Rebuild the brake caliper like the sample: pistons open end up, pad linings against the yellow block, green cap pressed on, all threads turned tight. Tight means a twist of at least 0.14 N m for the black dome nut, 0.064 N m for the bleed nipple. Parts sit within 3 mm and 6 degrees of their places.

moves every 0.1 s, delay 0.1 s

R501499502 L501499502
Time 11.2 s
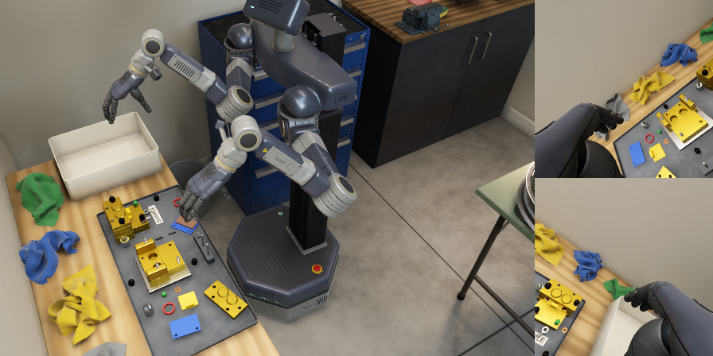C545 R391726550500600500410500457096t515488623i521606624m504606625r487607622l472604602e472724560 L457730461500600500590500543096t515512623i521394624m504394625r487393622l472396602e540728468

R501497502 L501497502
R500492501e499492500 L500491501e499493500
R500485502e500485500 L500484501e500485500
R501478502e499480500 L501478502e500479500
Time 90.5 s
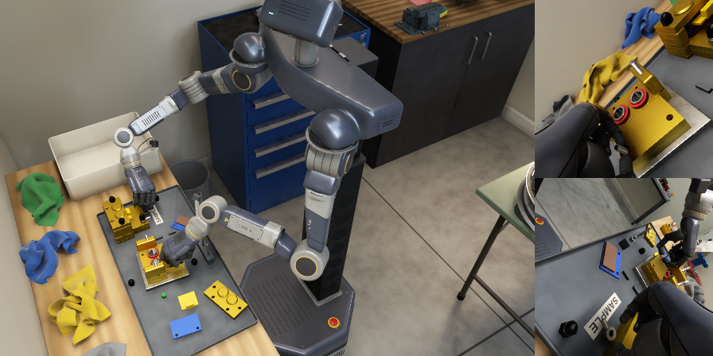C545 R393804529484597483568498426013t511528622i515569625m506543574r490540566l479539560e434739604 L429802468496600493595506531004t518467606i518440609m506455564r490458557l478459552e524767444

Rt508496504
R500522495t506495504i500499500
R500516494t504497503i500496500m500500499l500500499
R501509494t505507500i502486497m500500497r500500498l500500498
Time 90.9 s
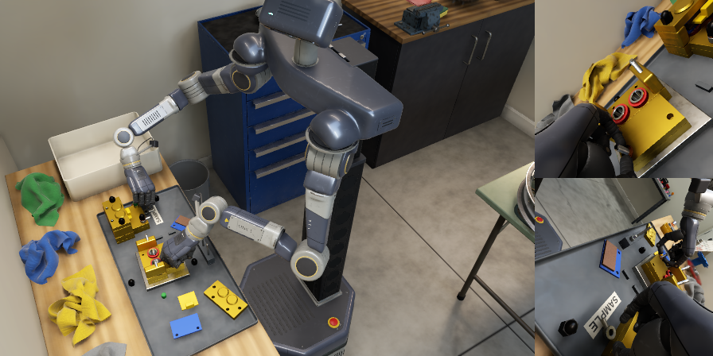C545 R393804529484597483568498426013t511529622i515569625m506543574r490540566l479539560e434739604 L429803467497600493595505531004t518467607i518441609m506455564r490458557l478459552e525767444

R500502495499499496500t505520495i503475492r500500497l501500497
R500496496498502497500t505525492i504476490m500500497r500500497
R504493496496510500500t500495502i498512503m500500502r500500501l500500501
R505491499495516504500t499486504e522506519
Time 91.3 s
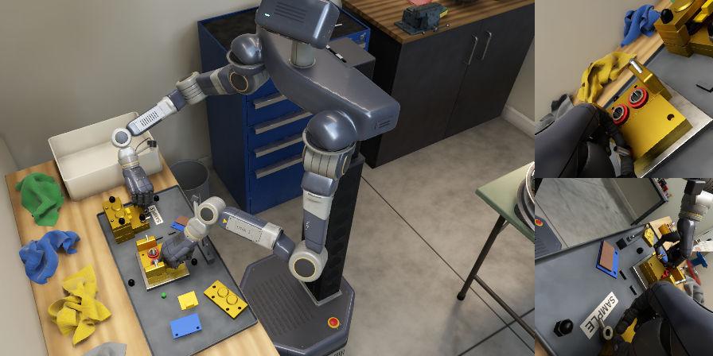C545 R392804527486597482567496426000t516539621i518549620m506543571r490540564l479539557e434739604 L428803467497600494595504531005t518469608i519442608m506455564r490458557l478459552e525768444

R505493501496516505500
R503495501497513504500l500500501
R502497499498507502500
R501499499
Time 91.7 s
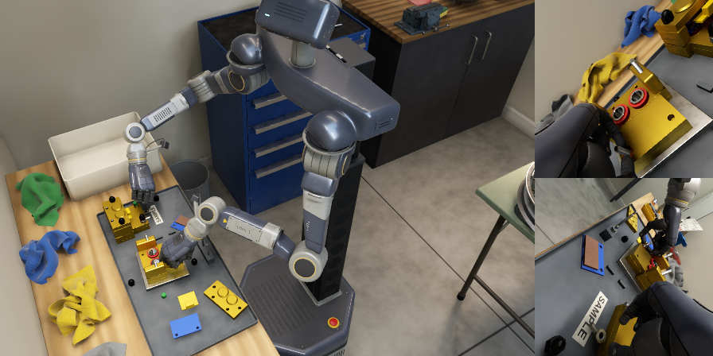C545 R393801527476595481549495413015t515526625i515567625m506543574r490540566l478539559e443742611 L428803467497600494595505531005t519469608i519442608m506455564r490458557l478459552e525768444

hold
hold
hold
hold
hold
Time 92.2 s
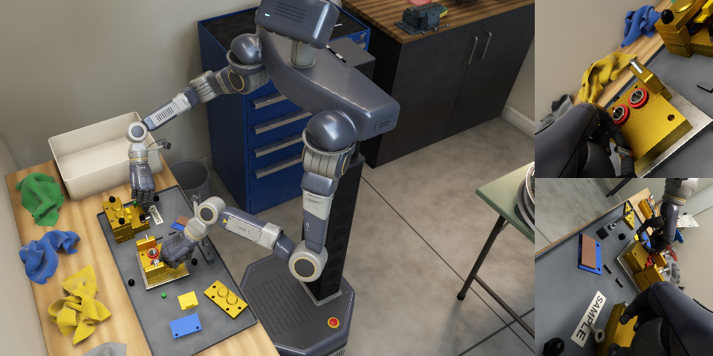C545 R393801527475595481547495412016t515525625i515568625m506543574r490540566l478539559e444742612 L428803467497600494595505531005t519469608i519442608m506455564r490458557l478459552e525767444

R501500501
hold
Lt499496497
hold
hold
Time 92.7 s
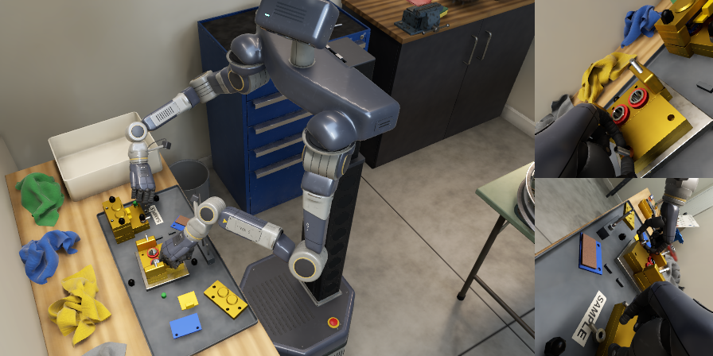C545 R393801528475595481547495412016t515525625i515568625m506543574r490540566l478539559e444742612 L428803467497600494595505531005t518469608i519442608m506455564r490458557l478459552e525767444

R502506499 Lt499498499i500503499
R502514499 L501499500t501500500i500501500
R501518500 L501493500t501502500i500499500
R501518500 L502486499t501503500i500497500
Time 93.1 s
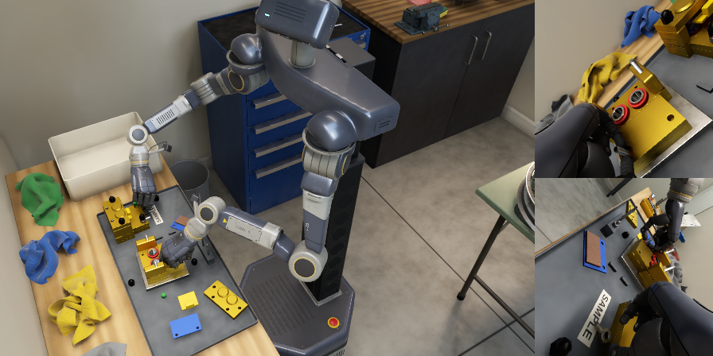C545 R393805527475595481547495412016t515525625i515568625m506543574r490540566l478539559e445744611 L428803467497600494595505531005t518469608i518442608m506455564r490458557l478459552e525767444

R502514499 L507480491500498500500t500505501i500495499e501497494
R501508500 L513477482501497500500t499506499i499491499m500501504r500500502l501502502e508498493
R502503500 L521476472501496500500t499503499m500500506r500500504l501502503e519500496
L528477462501495500500i499495500m500500506r500501503l500501503e526501498
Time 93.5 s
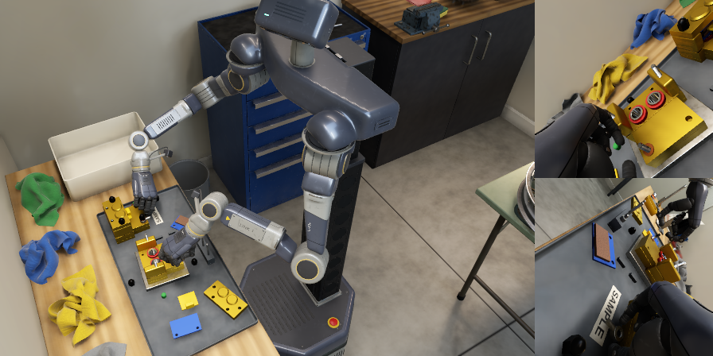C545 R393810527475595481547495412016t515525625i515568625m506543574r490540566l478539559e446747609 L432794462497600494594505534014t518474608i518435607m506456566r490458558l479460553e526767442

L532478456501494499500t499499499m500500506r500501502l500501505e529500499
L534479453501493499500m500501505r500500502e529498498
Rt502501500 L534480453501493499500r500500502l501501504
L534480453501493499500r500500502
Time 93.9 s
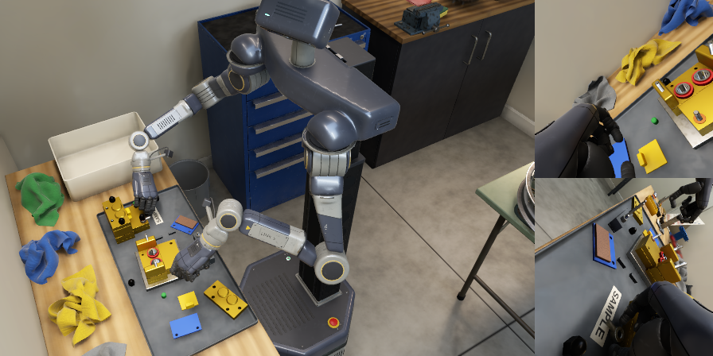C545 R394810527475595481547495412016t514525625i515568625m506543574r490540566l478539559e446747609 L446784442498600496590504543014t517474606i517432607m506457573r490459562l478461558e539767441

L534479453501492499500r500500502
L535479452501492499500r500500502e521491490
Rt502501500 L535480452502493499500e521489488
Rt503502500 L534480453502493499500r500501501e518488489
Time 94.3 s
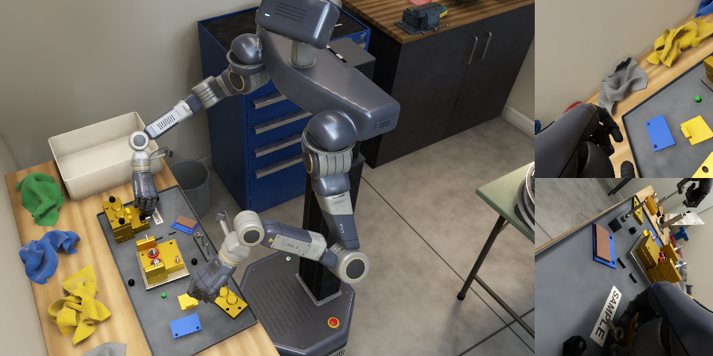C545 R393810527475595481547495412016t514525625i515568625m506543574r490540566l478539559e446747609 L461775421499600498584502554014t517474606i517432608m506457574r490459564l479461559e550764439

L530481458501494500500r500501501e515488489
L526484464500495500500e513489489
L520488474500496499500
Rt503501499 L513492483501497500500r500500501
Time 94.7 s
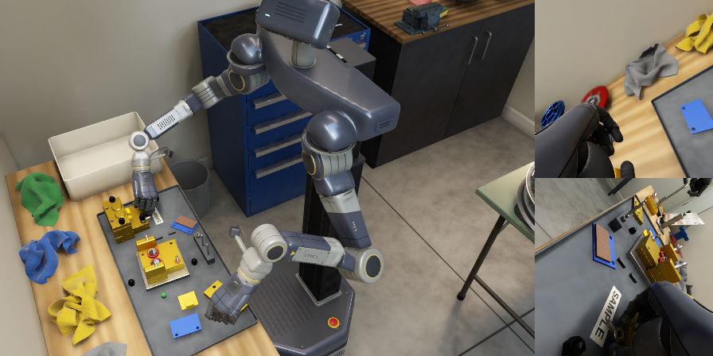C545 R394810527475595481547495412015t515525625i515568625m506543574r490540566l478539559e446747609 L473767403500600499580501561014t517474606i517432608m506457574r490460565l479461559e557759435

L506496492500498500500
hold
hold
hold
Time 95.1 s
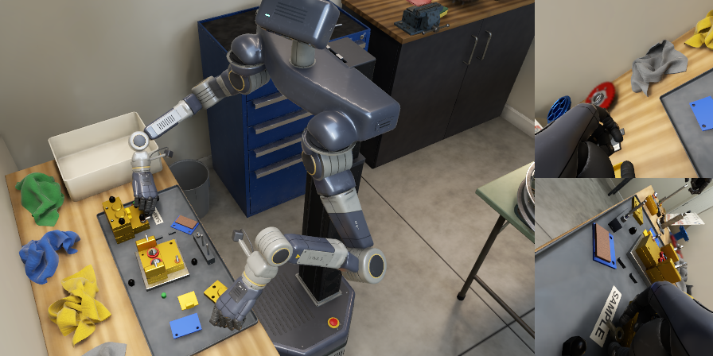C545 R394810527475595481547495412015t516526624i515568625m506543574r490540566l478539559e446747609 L475766400500600500578500562014t517474606i517432608m506457574r490460566l479461559e559758433

Rt501500501
hold
L501500501
hold
L500500501
R500501500
hold
Rt501499500
Lt500503504i499496506
Lt501512514i498485515
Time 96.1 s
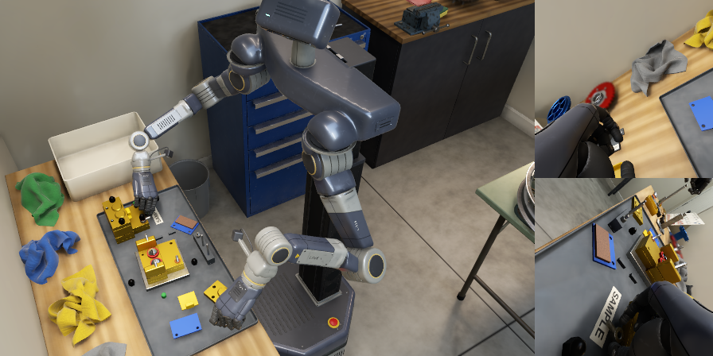C545 R394810527475595481547495412015t516526624i515568625m506543574r490540566l478539559e446747609 L475766400500600500578500562014t517474606i517432608m506457574r490460566l479461559e558758434

Lt500526518i498471517
Rt500499501 Lt499533512i499468509
hold
Lt498513499
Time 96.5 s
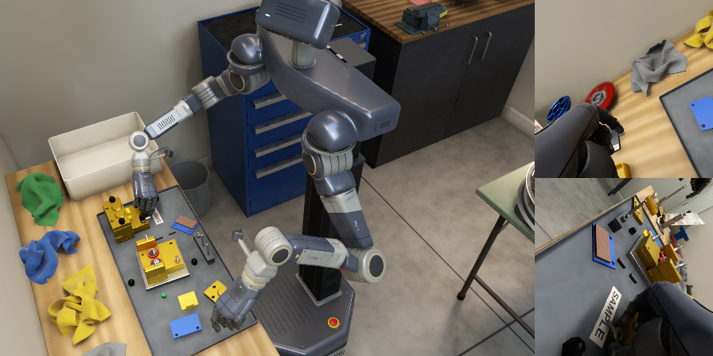C545 R394810527475595481547495412015t516526624i515568625m506543574r490540566l478539559e446747609 L475766400500600500578500562052t517497624i515404625m506457574r490460566l479461559e558758434

Lt498506499i500497499
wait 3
Rt500498500
Rt499498500
hold
Rt499498500
hold
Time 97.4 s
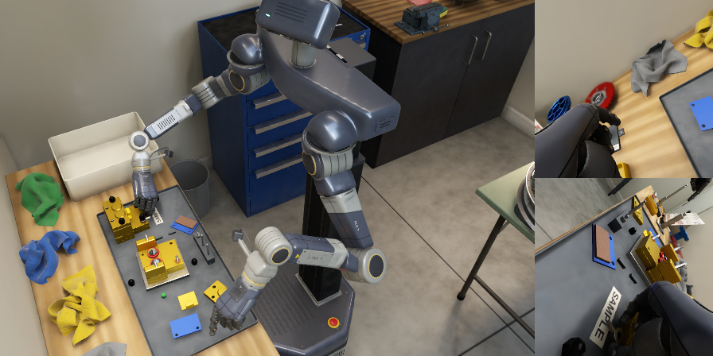C545 R394810527475595481547495412015t515525624i515568625m506543574r490540566l478539559e446747609 L475766400500600500578500562071t515512623i515394623m506457574r490460566l479461559e558758433

hold
hold
hold
hold
hold
hold
hold
Rt501499500
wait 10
Rt500504500i500495500 Lt500489501i500512502
Lt500483501i500519502
Ri500495500
Rt501504500i501495500 Lt500487500i500513500
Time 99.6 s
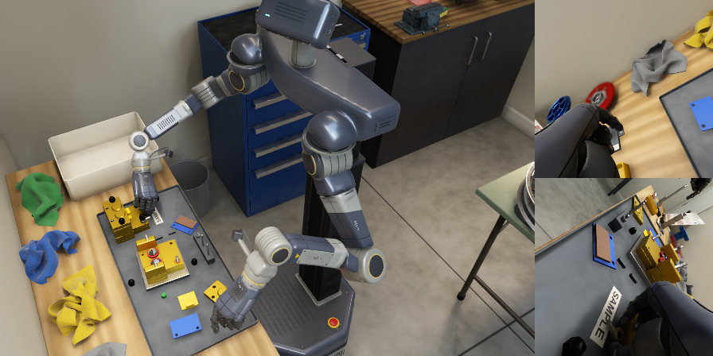C545 R394810527475595481547495412011t514527624i515564625m506543574r490540566l478539559e446747609 L475766400500600500578500562052t515500624i515409625m506457574r490460566l479461559e558758434

Rt501504500i501495500 Lt500486500i500512500
Rt501504500i501495500 Lt500486500i500512500
Rt501501500i500498500 Lt500488500i500512500
Rt501506499i500494498m500500499r500500499l501500499 Lt500490500i500512500
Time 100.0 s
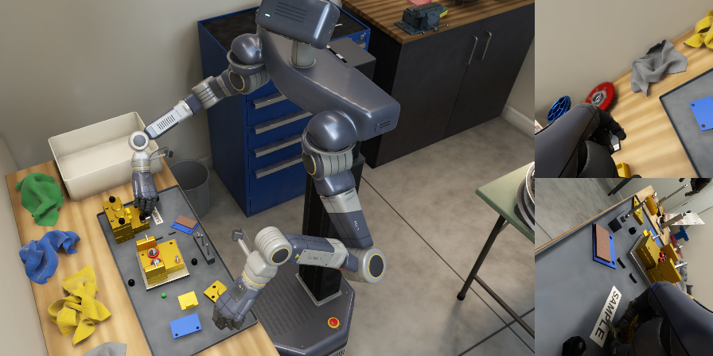C545 R394810527475595481547495412008t514529625i516560626m506543574r490540566l478539559e446747609 L475766400500600500578500562029t515484624i515423625m506457574r490460566l479461559e558758434

Rt502509498i501491497m500500497r500500497l501500497 Lt500492500i500505500
Ri501492497 Lt500492500i500505500
Rt502511497i502491497m500500497r500500497 Lt501500500i500504499
Rm500500497r500500497l500500498 Lt500501500i500501500
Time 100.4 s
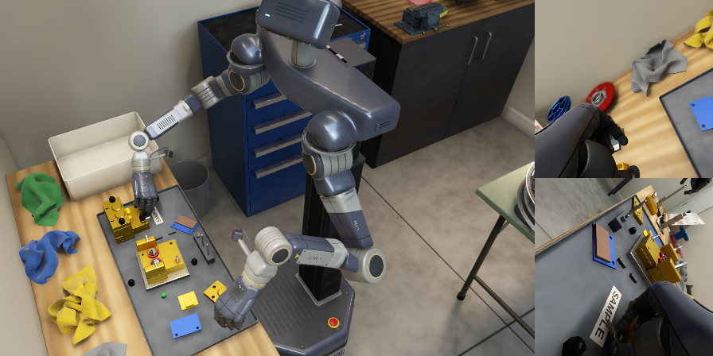C545 R394810527475595481547495412007t514529625i516559625m506543571r490540563l479539557e446747609 L475766400500600500578500562015t515474624i515431626m506457574r490460566l479461559e558758434

Ri501492498m500500497l501500498 Lt501500500i500501500
Rm500500497r500500497l501501498 Lt500494499i500505499m500500499r500500499l500499499
Rm500500497r500500497l500501498 Lt500496500i500502500m500499500r500501500l500499500
Li500503499r500500499
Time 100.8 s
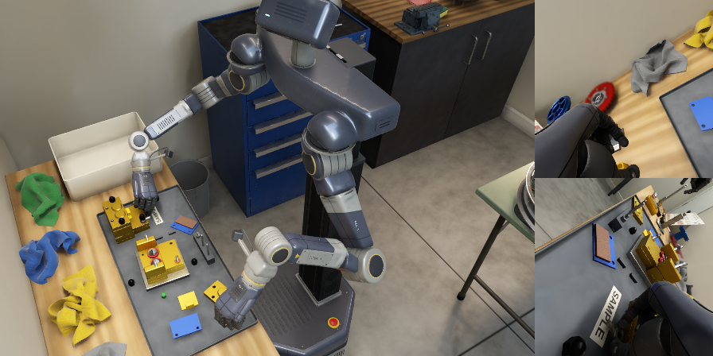C545 R394810527475595481547495412007t514530624i516559626m507544568r491540560l479540554e446747609 L475766400500600500578500562012t515473624i515435625m506457574r490460566l479461559e558758434

R501498500i502490497m500500497r500501498l500500498 Lt500502501i500499501m500500501r500500501l500500501
R501492500e497495503 L501500501t500501500
R500484500t501507499i501493498m500501497l500501498e496491505 L501501501
R502476498t500503500i500497499m500501499r499502500l500501500e496490506 Lt500499500
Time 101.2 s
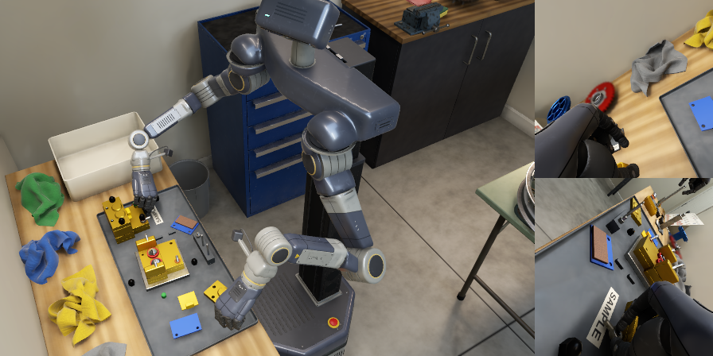C545 R394808527475595481547495412000t516535623i517554624m507544565r491540558l479540552e445746609 L475766400500600500578500562012t515473624i515434626m506457574r490460566l478461560e558758434

R505470494m500500501e495489506
R509471487t499496502i499505502m500499506r499500504l500499504e493490503
R514474478500499500500t500502501i500500502m500499510r500498508l500498507e490492499
R521480467500497500500e486495492
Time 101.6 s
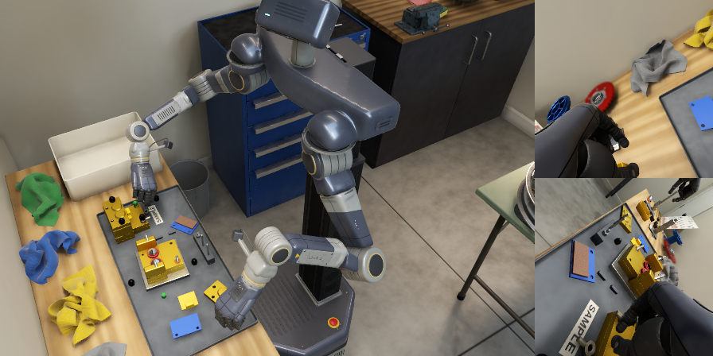C545 R396796523475595481548495412000t515534624i516555625m507543567r490541560l478540554e443741612 L475766401500600499578500562011t515472624i515434626m506457574r490460566l478461560e559758434

R527486457500496500500t500506500i501495500e482498485
R528492456500497500500t500505500e482500481
R517497474t500505500e490501488
R506499494t500503499i500496499
